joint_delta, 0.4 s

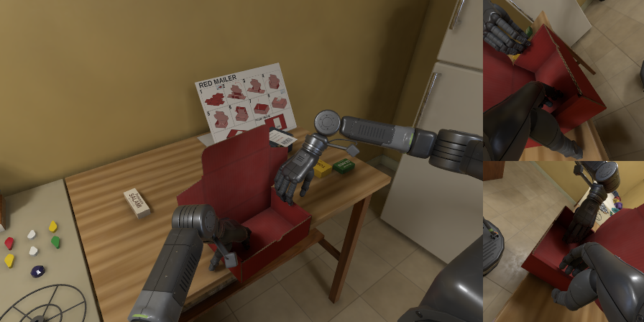R joints 63 36 -64 79 100 -74 -63, 488 -131 930, 1 2 -100, -10 100 2, 36, tips 15 21 124, 21 74 125, 4 70 123, -13 74 122, -27 76 109. L joints 44 34 -54 93 69 -65 -43, 466 104 858, 14 8 -99, -14 99 6, 96, tips 15 9 124, 20 -103 125, 3 -106 124, -13 -96 121, -28 -96 106. Torso joints 351. Base. Camera 31 328 1496, 70 -43 -57, -53 -85 -2

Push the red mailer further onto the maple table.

R503538493614445553684526t500489500i500511500m500516503r500511500l500510500 L559523522573519405587487t500494502i501503501m501509502r500500500l500500500 B500500500
